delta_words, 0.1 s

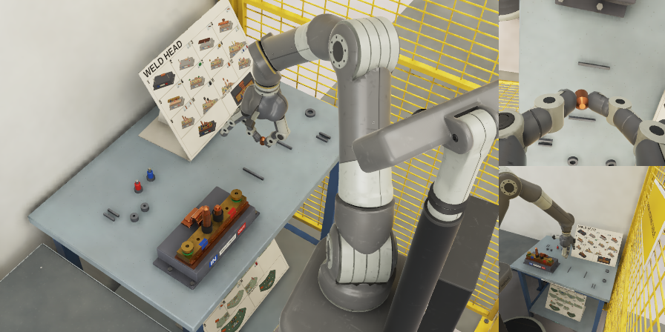R 40 1261 1200, -3 100 2, -88 -4 47, 9, tips 0 -17 175, 30 98 175, 0 15 177, -30 98 176. Camera 1446, 0 75 66, 100 0 0

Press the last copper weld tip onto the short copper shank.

R left 26 up 6 near 45 tipaway 0 close 9t500522490i500500500m500466482r500500500
